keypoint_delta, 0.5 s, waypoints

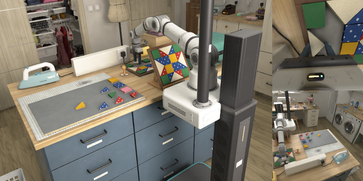R -41 666 1836, 0 100 0, 55 0 -83, 49. Base. Camera 683, -3 45 89, 100 8 0

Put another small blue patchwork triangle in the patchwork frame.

R500500501493500510506500490 B500500500
